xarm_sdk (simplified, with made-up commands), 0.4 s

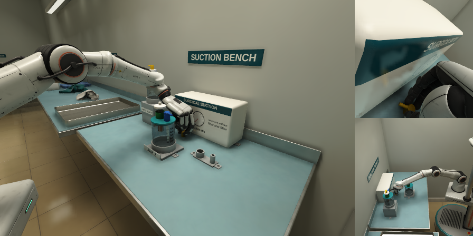R 763 337 33, 4 -3 -100, 67 -74 5, 11, tips 21 51 176, 34 82 178, 9 84 177, -14 57 91, -30 56 82. Base. Camera 423 -357 393, 38 86 -35, 91 -40 1
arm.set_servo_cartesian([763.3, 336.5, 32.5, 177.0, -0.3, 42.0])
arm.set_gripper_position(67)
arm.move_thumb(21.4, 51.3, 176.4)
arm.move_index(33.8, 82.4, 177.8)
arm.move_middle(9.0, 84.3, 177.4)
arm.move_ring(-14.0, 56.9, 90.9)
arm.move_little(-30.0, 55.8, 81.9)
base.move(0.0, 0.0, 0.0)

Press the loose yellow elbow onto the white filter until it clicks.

arm.set_servo_cartesian([756.5, 333.6, 74.4, 177.0, -0.2, 44.0])
arm.set_gripper_position(0)
arm.move_thumb(22.4, 66.1, 171.9)
arm.move_index(32.3, 75.8, 175.8)
arm.move_middle(8.8, 78.4, 175.2)
arm.move_ring(-13.8, 57.8, 84.6)
arm.move_little(-29.3, 57.2, 76.6)
